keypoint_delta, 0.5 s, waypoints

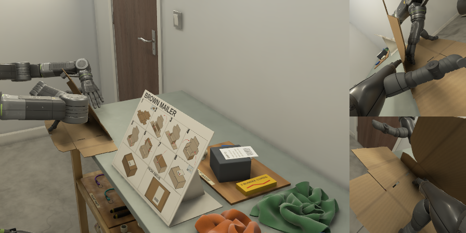R -479 752 1652, 0 100 0, 77 0 63, 96, tips 15 -36 106, 21 130 108, 4 132 108, -13 131 104, -31 124 84. L -416 732 1820, 10 97 -22, -37 24 90, 96, tips 122 -1 31, 28 -144 97, 4 -153 102, -17 -140 102, -39 -125 83. Base. Camera 1571, 0 39 92, 100 1 0

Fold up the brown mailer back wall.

R503511503489491489487506490t500500500i500500500m503488507r500500500l500500499 L475513486500500501497501500t500500500i502512512m500501500r500500500l500500500 B500500500
